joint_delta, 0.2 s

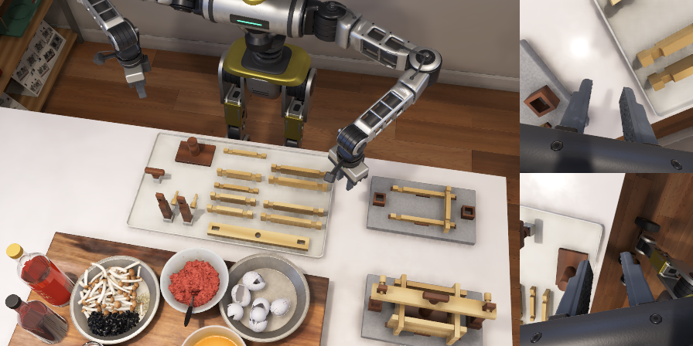R joints 139 62 -125 122 -67 88 -70, 350 -260 223, 0 0 -100, -84 -54 0, 32. L joints 97 72 -102 103 -89 85 -6, 417 369 95, 0 0 -100, -60 -80 0, 31. Torso joints 484. Base. Camera 1197 418 1432, -48 -19 -86, -30 95 -4

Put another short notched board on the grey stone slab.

R501500500499501501499500 L508437487533507487513500 T499 B500500500
